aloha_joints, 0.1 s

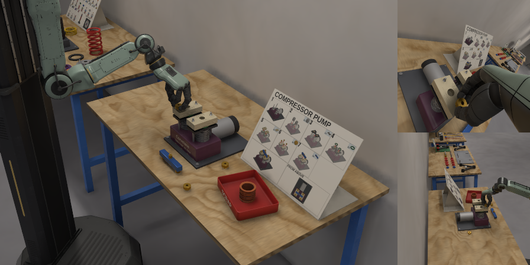R joints -43 -8 119 -28 -86 48, 434 214 191, 0 0 -100, 99 -16 0, 17, tips 21 38 149, 31 75 150, 8 75 150, -14 52 67. Torso joints 829. Base. Camera 1029 -1315 1103, -27 80 -54, 95 31 -1
[-0.749, -0.142, 2.075, -0.496, -1.505, 0.840, 0.15, 0.021, 0.038, 0.149, 0.031, 0.075, 0.150, 0.008, 0.075, 0.150, -0.014, 0.052, 0.067, 0.829, 0.000, 0.000, 0.000]

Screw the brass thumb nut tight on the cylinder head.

[-0.816, -0.065, 2.000, -0.626, -1.702, 1.139, 0.02, 0.021, 0.056, 0.143, 0.029, 0.065, 0.147, 0.007, 0.067, 0.146, -0.014, 0.052, 0.067, 0.829, 0.000, 0.000, 0.000]
